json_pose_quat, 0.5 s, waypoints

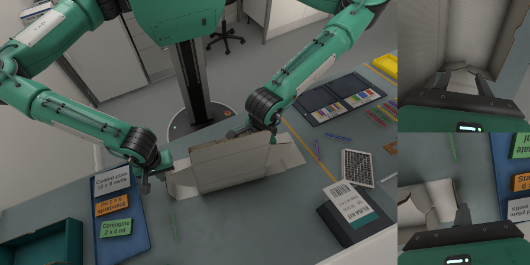R 592 -209 66, 0 0 -100, 1 -100 0, 0. L 592 114 81, 2 0 -100, -100 -1 -2, 59. Base. Camera 898 -64 689, -58 1 -81, 22 96 -14
{"right": {"position": [0.592, -0.209, 0.066], "rotation": [0.000, 1.000, 0.004, 0.002], "gripper": 0.000}, "left": {"position": [0.592, 0.114, 0.081], "rotation": [0.008, -0.710, 0.705, -0.008], "gripper": 0.059}, "base": [0.000, 0.000, 0.000]}

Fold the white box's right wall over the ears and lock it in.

{"right": {"position": [0.593, -0.183, 0.095], "rotation": [-0.001, 1.000, 0.004, 0.001], "gripper": 0.015}, "left": {"position": [0.592, 0.118, 0.076], "rotation": [0.007, -0.709, 0.705, -0.003], "gripper": 0.060}}
